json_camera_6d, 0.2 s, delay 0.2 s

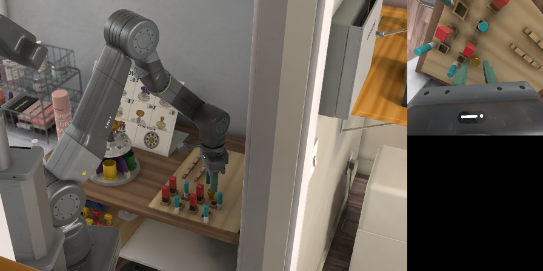R 24 146 1727, -1 84 54, -26 -53 81, 33. Base. Camera 1126, 1 -84 -55
{"arm": {"position": [0.024, 0.146, 1.727], "rotation": [-0.965, 0.131, -0.228, -0.263, -0.529, 0.807], "gripper": 0.033}, "base": [0.000, 0.000, 0.000]}

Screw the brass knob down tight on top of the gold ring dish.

{"arm": {"position": [0.024, 0.151, 1.730], "rotation": [-0.965, 0.135, -0.225, -0.262, -0.528, 0.808], "gripper": 0.033}, "base": [0.000, 0.000, 0.000]}
